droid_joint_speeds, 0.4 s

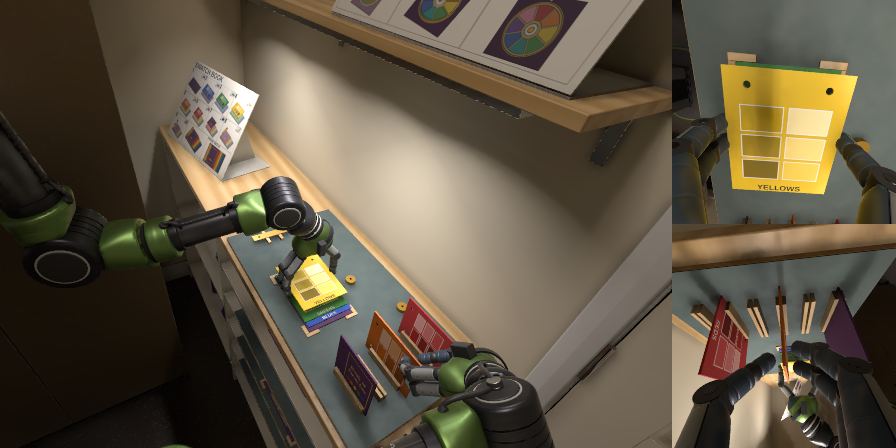R joints 12 12 91 -135 70 -2, 593 -162 998, -4 67 -74, -100 -6 0, 16, tips 0 -17 146, 12 16 146, -12 16 147. L joints -12 3 102 -10 -66 -164, 543 138 932, 0 -2 -100, 100 5 0, 104, tips 0 61 145, 12 -60 146, -12 -60 147. Torso joints 735. Camera 263 -350 1527, 44 66 -61, 87 -48 11

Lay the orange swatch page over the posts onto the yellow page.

[-0.02, -0.01, -0.01, 0.00, -0.02, 0.00, 0.99, 0.000, 0.022, 0.002, 0.000, -0.019, 0.000, 0.000, -0.022, 0.000, 0.01, -0.01, -0.04, 0.00, 0.05, 0.00, 0.29, 0.000, 0.000, 0.000, 0.000, 0.000, 0.000, 0.000, 0.000, 0.000, 0.000]
